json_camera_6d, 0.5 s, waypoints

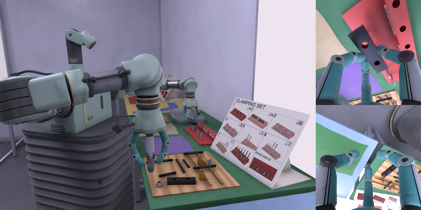R -21 152 623, 3 98 20, -9 -20 98, 40, tips 0 -29 147, 24 14 147, -24 14 147. L 207 99 1482, 3 98 20, 98 -7 17, 21, tips 0 28 148, 5 -12 142, -7 -13 142. Base. Camera 486, -3 -98 -20
{"right": {"position": [-0.021, 0.152, 0.623], "rotation": [-0.995, 0.049, -0.084, -0.092, -0.201, 0.975], "gripper": 0.040, "thumb": [0.000, -0.029, 0.147], "index": [0.024, 0.014, 0.147], "middle": [-0.024, 0.014, 0.147]}, "left": {"position": [0.207, 0.099, 1.482], "rotation": [-0.180, -0.192, 0.965, 0.983, -0.070, 0.170], "gripper": 0.021, "thumb": [0.000, 0.028, 0.148], "index": [0.005, -0.012, 0.142], "middle": [-0.007, -0.013, 0.142]}, "base": [0.000, 0.000, 0.000]}

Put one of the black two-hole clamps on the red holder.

{"right": {"position": [-0.021, 0.153, 0.623], "rotation": [-0.995, 0.049, -0.084, -0.092, -0.201, 0.975], "gripper": 0.040, "thumb": [0.000, -0.029, 0.147], "index": [0.024, 0.014, 0.147], "middle": [-0.024, 0.014, 0.147]}, "left": {"position": [0.208, 0.105, 1.483], "rotation": [-0.172, -0.198, 0.965, 0.985, -0.056, 0.164], "gripper": 0.006, "thumb": [0.000, 0.009, 0.141], "index": [0.002, 0.000, 0.138], "middle": [-0.003, -0.002, 0.138]}, "base": [0.000, 0.000, 0.000]}
